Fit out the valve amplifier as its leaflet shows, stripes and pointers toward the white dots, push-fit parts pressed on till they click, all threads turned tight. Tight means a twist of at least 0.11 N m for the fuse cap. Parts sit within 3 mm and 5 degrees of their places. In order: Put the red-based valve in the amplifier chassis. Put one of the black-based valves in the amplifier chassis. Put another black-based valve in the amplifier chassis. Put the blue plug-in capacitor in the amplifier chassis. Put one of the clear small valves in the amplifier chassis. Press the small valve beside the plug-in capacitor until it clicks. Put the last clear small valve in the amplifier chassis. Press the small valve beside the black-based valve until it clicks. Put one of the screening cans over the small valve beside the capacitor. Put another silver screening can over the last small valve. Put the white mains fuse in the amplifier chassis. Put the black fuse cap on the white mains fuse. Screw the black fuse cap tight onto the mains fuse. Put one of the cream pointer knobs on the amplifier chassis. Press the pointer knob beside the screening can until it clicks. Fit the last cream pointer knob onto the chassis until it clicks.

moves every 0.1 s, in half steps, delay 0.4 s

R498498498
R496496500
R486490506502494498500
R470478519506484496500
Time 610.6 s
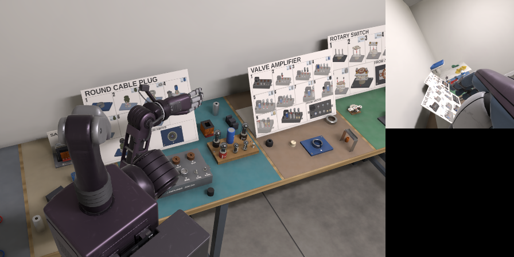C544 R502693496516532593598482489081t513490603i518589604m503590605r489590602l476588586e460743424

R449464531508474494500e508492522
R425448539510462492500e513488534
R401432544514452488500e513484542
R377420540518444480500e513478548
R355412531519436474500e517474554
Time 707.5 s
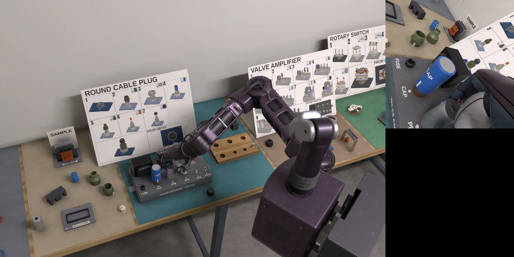C544 R491766477498600500412498547015t512520604i514556606m505538553r491536547l481535542e564697503

R500526498
R500526498
R502530498
R502530498
R502528498
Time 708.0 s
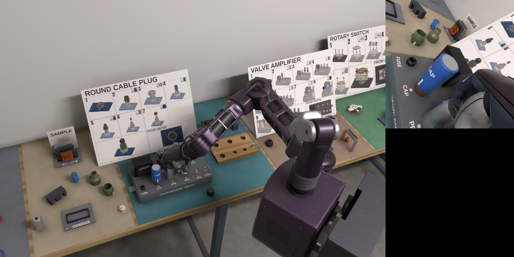C544 R491768477497600501412497547015t512519604i514556605m505538552r491536547l481535542e564699503

R502516498
R502504496
R502494498e502490500
R502486498e500484498
hold
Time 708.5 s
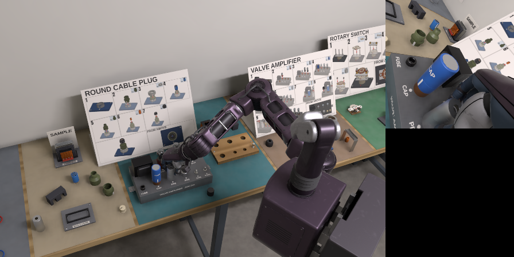C544 R491768477497600501412497547016t512518604i514555605m505538551r491536547l481535542e564700503

R502492496
hold
hold
hold
R500512496
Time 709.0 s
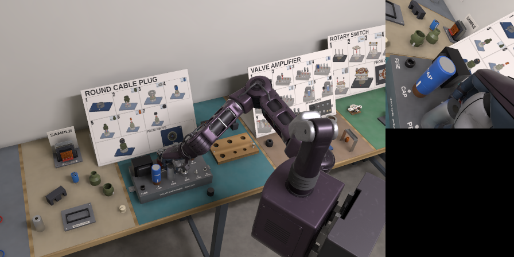C544 R491766477498600501412498547015t512519604i514555605m505538553r491536547l481535542e564697503

R500524496
R500528498
R502528498
R502534498
R502540496
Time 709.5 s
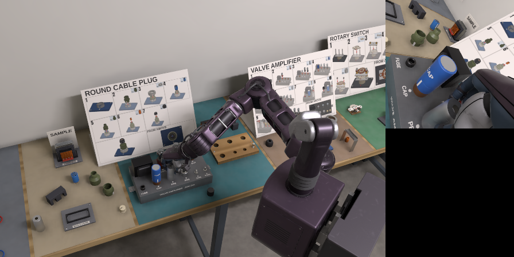C544 R491768477498600500412498547015t512519604i514555605m505538553r491536547l481535542e564698503

R502540496
R504536496
R504522496
R504506496
R502494496e502488500
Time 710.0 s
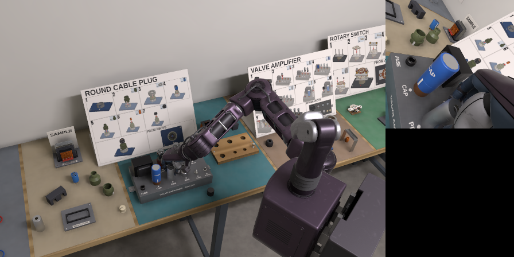C544 R491769477496600501412496547016t512517604i514554605m505539551r491536547l481535542e564700503

R502484496e500482498
R502484496
hold
hold
R500492496t501512498i501488497
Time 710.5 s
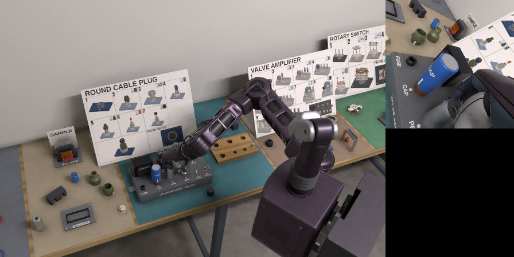C544 R491768477498600500412498547015t512518604i514555605m505538553r491536547l481535542e564699503

R500494496t500504499i500496499
R500496496t500499500i500501500
Rt500497500i500503500
Rt500495500i500505500
Rt500494500i500508500m500499504r500498502l500499503
Rt501498500i500506500m500499506r500499502
Rm500499506r500498505l501498505
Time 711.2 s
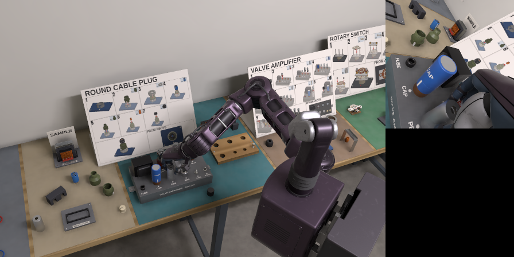C544 R491767477498600500412498547017t512518604i513557606m505538553r491536547l481535542e564698503

Rm500500505r500500504l500499502
R502502498t500501500i499500499m500500504r500500503l500500501
Rr500500502l500500501
hold
Rr500500502
